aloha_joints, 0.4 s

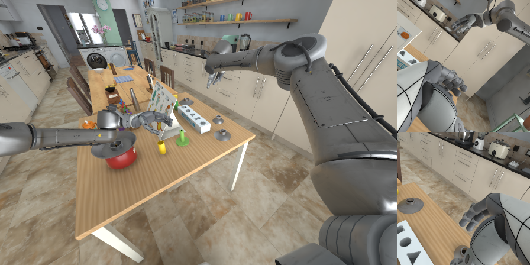R joints 105 49 -110 61 87 -51 92, 908 -330 1088, 26 26 -93, 71 -71 0, 59, tips 12 13 134, 25 88 136, 7 88 135, -11 44 72. L joints 88 45 -112 77 29 54 136, 645 -12 1014, -68 -69 -25, -71 70 -1, 72, tips 11 -7 134, 25 -95 136, 7 -94 135, -11 -95 131. Torso joints 646. Base. Head -17 38. Camera 140 -25 1357, 75 -22 -62, -28 -96 0
[1.543, 0.790, -1.950, 1.349, 0.501, 0.948, 2.374, 0.69, 0.011, -0.007, 0.134, 0.025, -0.095, 0.136, 0.007, -0.094, 0.135, -0.011, -0.095, 0.131, 1.827, 0.859, -1.915, 1.056, 1.510, -0.888, 1.607, 0.57, 0.012, 0.013, 0.134, 0.025, 0.088, 0.136, 0.007, 0.088, 0.135, -0.011, 0.044, 0.072, 0.646, 0.000, 0.000, 0.000, -0.289, 0.663]

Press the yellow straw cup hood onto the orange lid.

[1.543, 0.789, -1.951, 1.347, 0.501, 0.950, 2.374, 0.69, 0.011, -0.006, 0.134, 0.025, -0.095, 0.136, 0.007, -0.095, 0.136, -0.011, -0.095, 0.131, 1.827, 0.857, -1.915, 1.054, 1.510, -0.888, 1.606, 0.56, 0.013, 0.013, 0.134, 0.026, 0.089, 0.135, 0.007, 0.089, 0.135, -0.011, 0.043, 0.072, 0.646, 0.016, -0.130, 0.114, -0.287, 0.664]
